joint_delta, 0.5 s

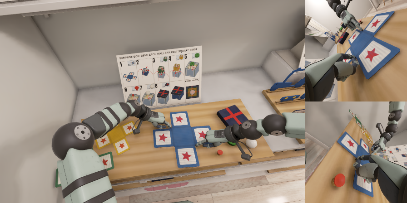R joints 112 53 48 124 23 -1 -94, 408 -119 27, 2 5 -100, 35 94 5, 0, tips 28 65 80, 26 93 102, 5 33 53, -8 31 49. L joints 109 25 36 81 2 -39 -98, 533 89 24, 0 -6 -100, 0 100 -6, 0, tips 28 -65 79, 24 -94 102, 4 -34 53, -9 -32 50. Torso joints 688. Base. Camera 165 133 715, 61 -4 -79, -12 -99 -5

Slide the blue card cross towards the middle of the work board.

R567497456368566276342500t500500500i499500500m500500501r500500501 L557568490698496614491500t500500500i501501500m500500500r500501501 B500500500
